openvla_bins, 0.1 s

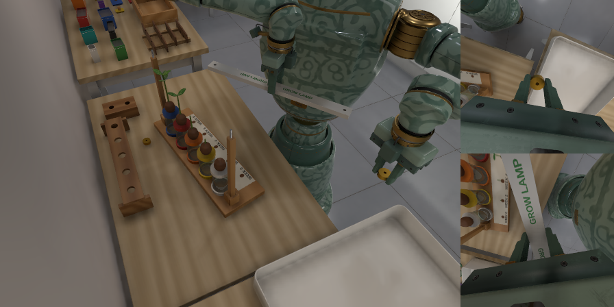R 129 -195 901, 1 65 76, 52 -65 56, 33. L 343 44 696, 1 65 76, 52 65 -56, 27. Base. Camera 821, -1 -65 -76

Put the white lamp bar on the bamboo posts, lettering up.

122 127 124 128 130 131 54 128 128 128 128 128 128 44 128 128 128
